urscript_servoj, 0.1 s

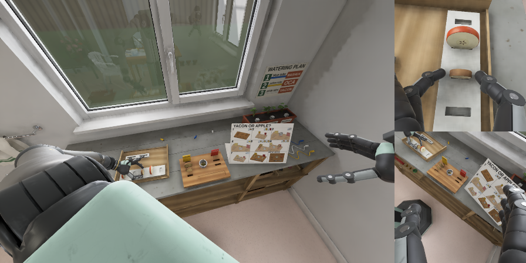R joints 66 67 -43 115 -71 23 145, 514 -184 1295, 21 72 -66, 98 -10 19, 126, tips 0 -75 145, 23 74 147, 0 74 147, -23 74 147. L joints -15 71 -43 56 -9 50 120, 283 586 809, 45 -51 -73, -75 -66 0, 47, tips 0 33 145, 23 -103 129, 0 -31 146, -23 -103 129. Torso joints 909. Base. Head 31 46. Camera 122 43 1636, 59 36 -72, 52 -85 0
servoj([1.1459, 1.1640, -0.7444, 2.0107, -1.2439, 0.4021, 2.5370]) # right
rq_move(0) # right
set_thumb([0.000, -0.075, 0.145]) # right
set_index([0.023, 0.074, 0.147]) # right
set_middle([0.000, 0.074, 0.147]) # right
set_ring([-0.023, 0.074, 0.147]) # right
servoj([-0.2690, 1.2306, -0.7489, 0.9757, -0.1539, 0.8752, 2.1008]) # left
rq_move(161) # left
set_thumb([0.000, 0.033, 0.145]) # left
set_index([0.023, -0.103, 0.129]) # left
set_middle([0.000, -0.031, 0.146]) # left
set_ring([-0.023, -0.103, 0.129]) # left
set_torso([0.909])
set_base([0.000, 0.000, 0.0000])
set_head([0.5477, 0.8037])

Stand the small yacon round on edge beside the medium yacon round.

servoj([-0.2675, 1.2301, -0.7499, 0.9747, -0.1550, 0.8761, 2.1010]) # left
rq_move(175) # left
set_thumb([0.000, 0.028, 0.145]) # left
set_middle([0.000, -0.026, 0.146]) # left
set_base([0.000, 0.000, -0.0003])
